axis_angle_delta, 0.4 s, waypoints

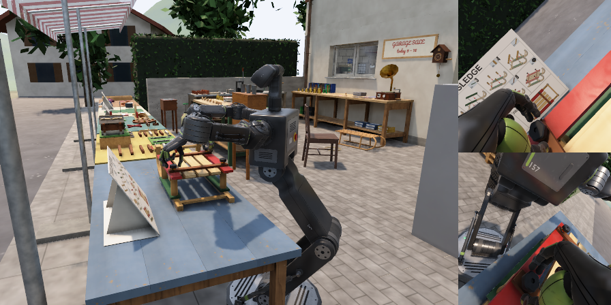R 412 -38 179, 0 2 -100, -88 47 1, 39, tips 15 20 124, 23 73 125, 6 74 125, -10 40 66, -21 39 59. L 401 306 181, 1 -1 -100, -84 -55 0, 40, tips 15 -19 124, 23 -74 125, 6 -74 125, -10 -40 66, -21 -39 60. Base. Camera -390 1444 592, 40 -88 -25, -91 -41 0

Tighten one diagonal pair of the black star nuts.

right position: -0.1 -0.1 -0.1; rotation: -0.60 -0.39 0.70 1.1; gripper: 3.9; thumb: 0.0 0.0 0.0; middle: 0.0 0.0 0.0; ring: 0.0 0.0 0.0; little: 0.0 0.0 0.1
left position: -0.2 -0.1 -0.1; rotation: 0.18 0.43 0.88 1.1; gripper: 4.0; thumb: 0.0 0.1 0.0; index: 0.0 0.0 0.0; middle: 0.0 0.0 0.0; ring: 0.0 0.0 -0.1; little: 0.0 0.0 0.0
base: 0.0 0.0 0.0
